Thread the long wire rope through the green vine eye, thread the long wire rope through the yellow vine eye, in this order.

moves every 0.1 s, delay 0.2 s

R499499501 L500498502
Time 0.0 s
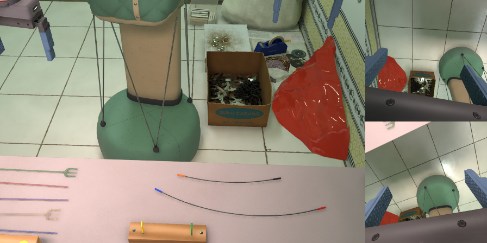C545 R418621425500600500402500520110e313584493 L571613445500600500402500520110e642569550

hold
L500499501500499500500
L501501501500498500500
L502502500500497501500
R499498502 L504503500500496502500e502510495
L505504499499495502500e503514494
L506505499499494502500e503515494
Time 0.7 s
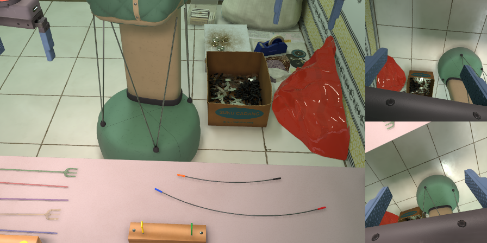C545 R418621425500600500402500520110e313584493 L572614445499600500401499517110e642570550

L506506498500493502500e504516494
L507508497501492503500e504519492
L507510495500491503500e504522491
L507512494500491503500e504524491
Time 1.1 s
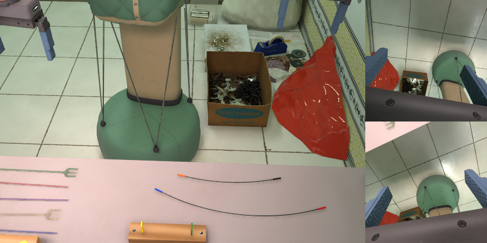C545 R418621425500600500402500520110e313584493 L574617443495600500400495508110e644576550

L506514494501490503500e504529488
L505514494501489504500e504532488
L504516492501489504500e504535486
L502517490502488504500e503537483
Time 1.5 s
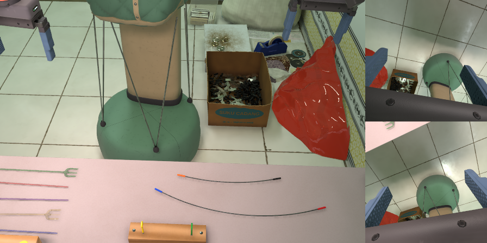C545 R418621425500600500402500520110e313584493 L577623440490600500401490494110e646584549

L500519489502488504500e502541480
L498519488502488504500e501542480
L495519486502488504500e499543476
L492521485503488503500e497542473
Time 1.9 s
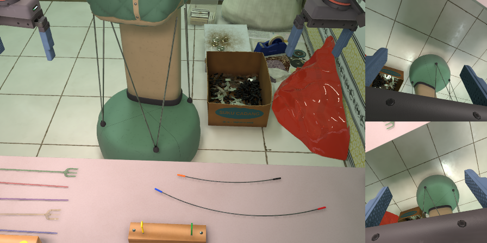C545 R418621425500600500402500520110e313584493 L578631435484599500404485477110e647596545

L490521484503488503500
L487521482504488503500e494540470
L484520481504488503500e491538467
L480518481504489502500e489535466
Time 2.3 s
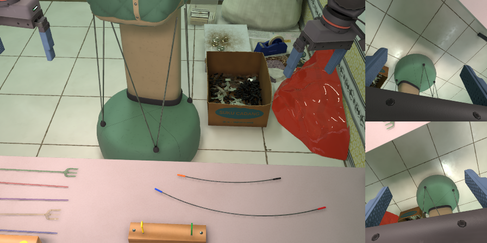C545 R418621425500600500402500520110e312584493 L575640428479598502410481460110e645609536

L477517480504489502500e487531465
L474516479504489501500e485529463
L472514478504489500500e483525462
L470512478503490500500e481521461
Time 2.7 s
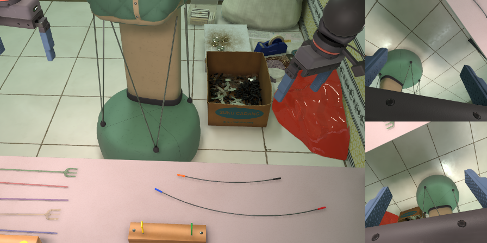C545 R418621425500600500402500520110e312584493 L567648420475597504419481445110e641619524

L468510478503491499500e480517461
L467508479503491498500e479513461
L466506479503491498500e477511460
L466504480503491498500e476507461
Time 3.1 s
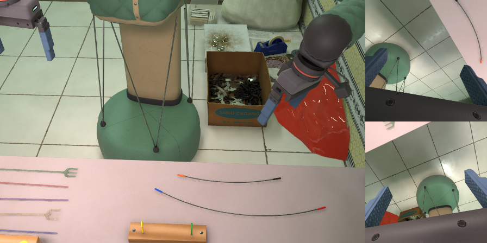C545 R418621425500600500402500520110e312584494 L555654410475597506427486433110e634625510

L465503480502492497500e475504461
L466500481501492496500e475502463
L465498482501492496500e473499462
L466497483501492495500e474496465
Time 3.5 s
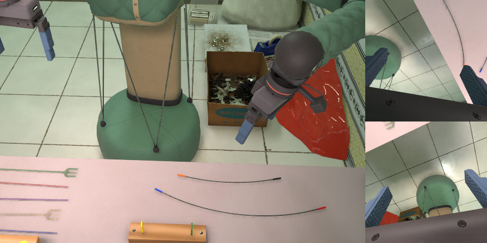C545 R417621425500600500402500520110e313584494 L541656401478597507435491424110e625626496

L467496484500493495500e474495467
L470494486500493495500e475494470
L472493487499493495500e475491471
L473492488499494495500e476489473
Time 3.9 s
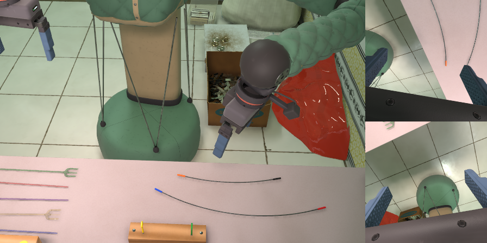C545 R417621425500600500402500520110e313584493 L528655394484598507444496418110e616623484

L474491489499494495500e476488474
L476491489498494495500e476490476
L480491491498495496500e478491479
L481491492498496496500e479490481
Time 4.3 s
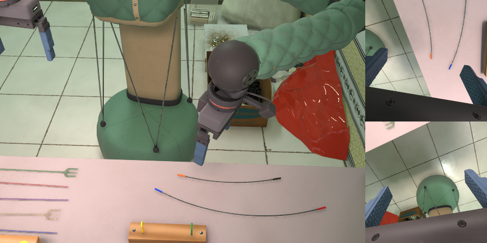C545 R417621425500600500402500520110e313584493 L516653388491600504452500412110e608618475

L484493494498496496500e480491482
L485491494498496496500e483490485
L488494495499496497500e485493487
L489492496499497498500e484494487
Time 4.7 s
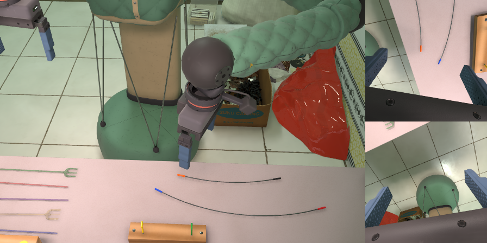C545 R418621425500600500402500520110e313584493 L510650385496600502457500410110e602613469

L492494497499498498500e488496490
L494495499498498498500e490497492
L496497500
hold
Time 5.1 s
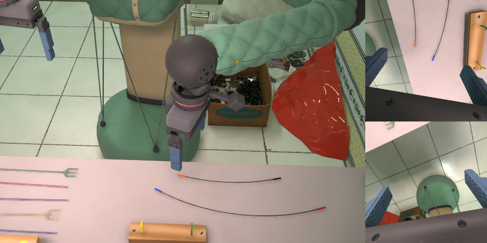C545 R418621425500600500402500520110e313584493 L506648382500600500461500408110e599610467

hold
L499498501
hold
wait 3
L499497502
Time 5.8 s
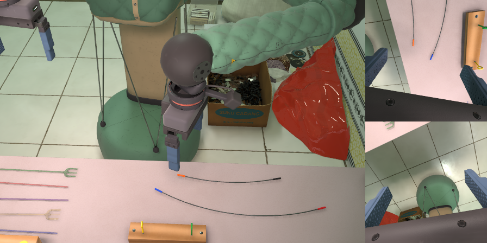C545 R417621425500600500402500520110e313584493 L505648382500600500461500408110e599610466

L499496503
hold
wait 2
L495507498500500500460
L491517494500500500460
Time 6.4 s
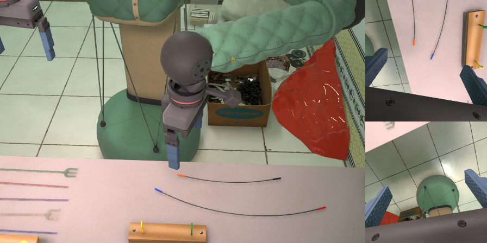C545 R418621425500600500402500520110e313584493 L505648382500600500461500408110e599609466

L488530491500500500460
L489537490500500500460
L489543491500500500460e484518489
L491541493500500500460e486516491
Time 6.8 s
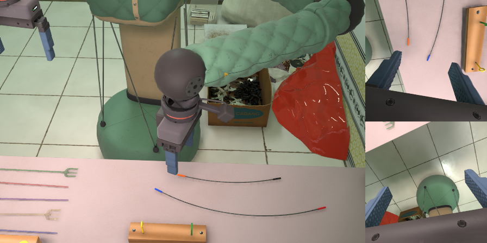C545 R417621425500600500402500520110e313584493 L501659379500600500461500408061e595614464

L493536495499500500480
L494531497
L495524499
L497516499
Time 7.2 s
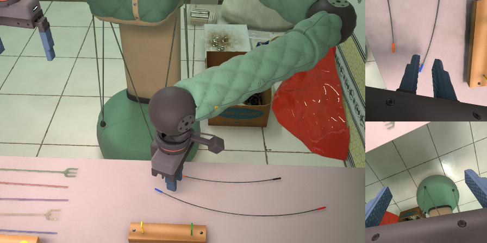C545 R418621425500600500402500520110e313584493 L498675376500600500461500408020e592620462

L499508500
hold
L500498501
hold
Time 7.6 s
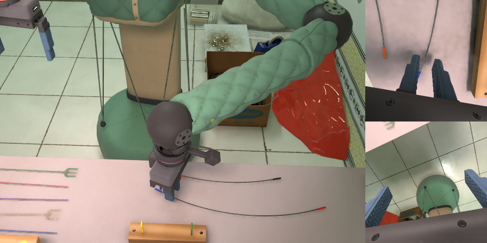C545 R417621425500600500402500520110e313584493 L498680376500600500461500408020e592622462

hold
L501499500
L503500499500501500500
L504501499
L504501500500501500500
L504501500
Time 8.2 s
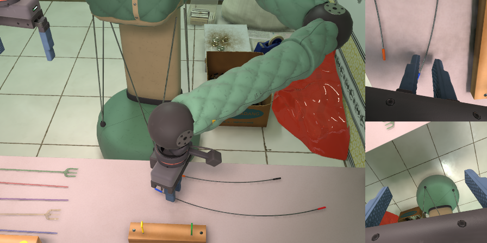C545 R418621425500600500402500520110e313584493 L499680375500600500461500408020e592622462

L504501499500501500500
L504501499
L504501500500501500500
L504501500500501499500
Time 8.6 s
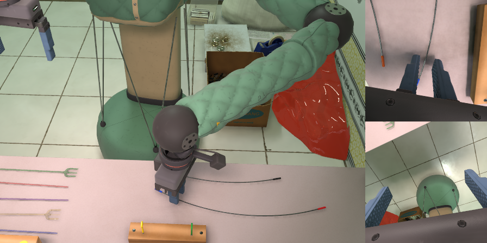C545 R418621425500600500402500520110e313584493 L501682374500600500460500409020e593623462

L504501499500501499500
L503502499500501500500
L503503500
L501504501
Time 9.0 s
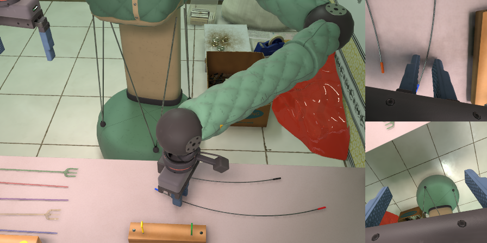C545 R418621425500600500402500520110e313584493 L503683374500600500458500409020e593623463

L500504501
L500504501
L499498501
hold
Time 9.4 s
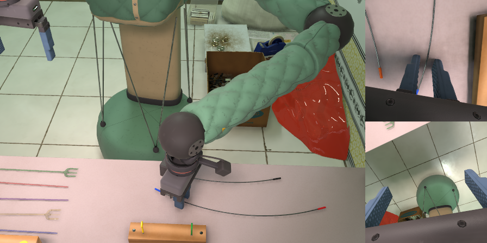C545 R418621425500600500402500520110e313584493 L503684374500600500458500409020e593624463

hold
L500498501
hold
hold
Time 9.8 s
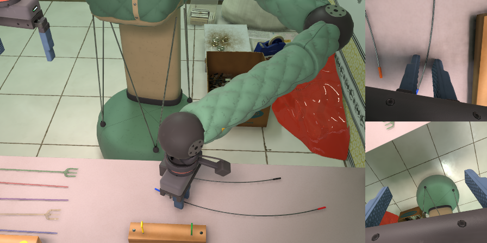C545 R418621425500600500402500520110e313584493 L503684373500600500458500409020e593624463

L500498501500500500480
hold
hold
hold
hold
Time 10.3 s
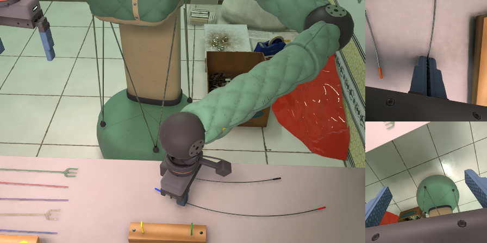C545 R418621425500600500402500520110e313584493 L503684373500600500458500409000e593624463

hold
L500492500499498500500
L500484499499495500500
L501475499500492500500
L502469498500490499500
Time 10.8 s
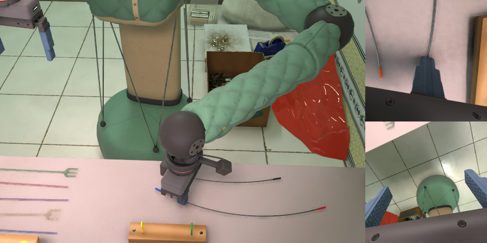C545 R418621425500600500402500520110e313584493 L504682373500600500461499408000e594623463

L506464491500488499500
L511463484500486500500e489488491
L517473476500485500500e488490491
L521484470500485500500e486496491
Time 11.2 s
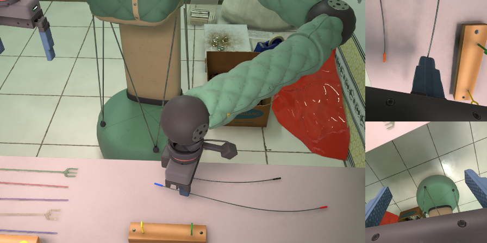C545 R417621425500600500402500520110e313584493 L506669369500600500477500403000e593619462

L521494469500486500500e484501490
L519499473500488500500e485502491
L515501480499491499500
L510499486499494499500
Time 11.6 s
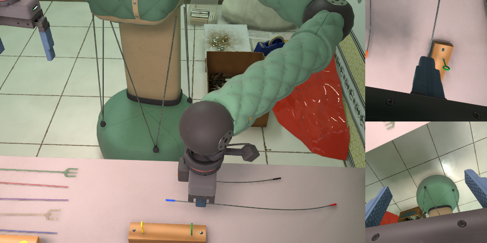C545 R418621425500600500402500520110e313583493 L515666357499600501496501400000e590617460

L505499494
L501499499
hold
L499498501
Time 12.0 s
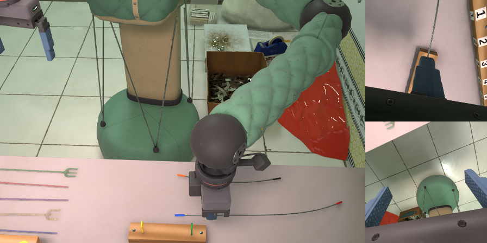C545 R418621425500600500402500520110e313583493 L518666353500600500502500400000e588617459

hold
L500498501
L507498499
L514499497
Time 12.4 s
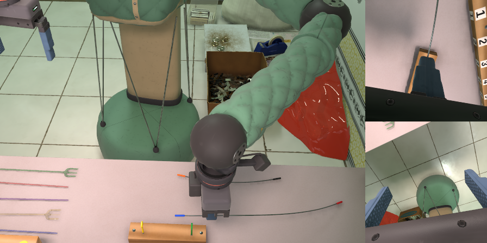C545 R418621425500600500402500520110e313583493 L518666353500600500501500400000e588617459

L521500494
L524502493
L521504494500501500500
L514506496
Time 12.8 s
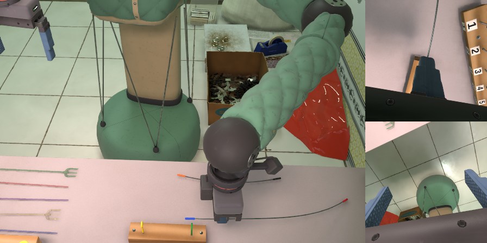C545 R418621425500600500402500520110e313583493 L526667350500600500501500400000e590617460

L506506498
L501505500
hold
L499500502
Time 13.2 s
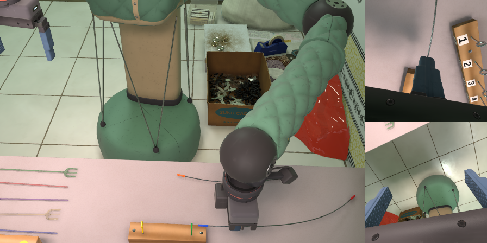C545 R417621425500600500402500520110e312583494 L529670349500600500500500400000e591619461

hold
L499498501
hold
hold
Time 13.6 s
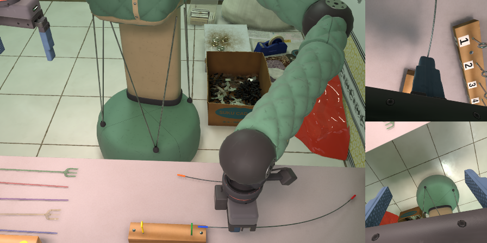C545 R418621425500600500402500520110e313583493 L529671349500600500501500400000e591619461

hold
hold
L498498501
L497498501e490500493
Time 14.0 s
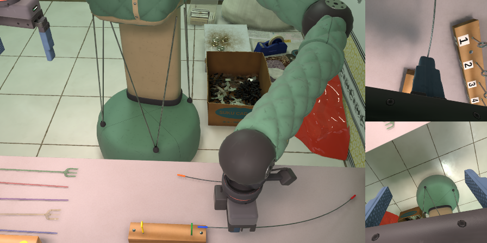C545 R418621425500600500402500520110e313583493 L529671349500600500501500400000e591619461

L495498501
L494498502
L493497502
L494498502
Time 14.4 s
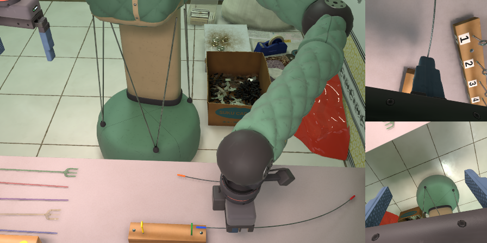C545 R417621425500600500402500520110e313584494 L528671349500600500501500400000e590618460

L494498501
L494498501
L494498501
L494498502
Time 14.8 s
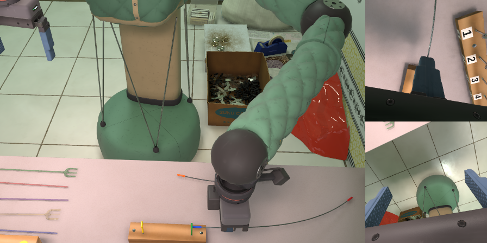C545 R418621425500600500402500520110e313584493 L525671349500600500501500400000e589618459

L493498502
L493498502
L493498501
L494498501
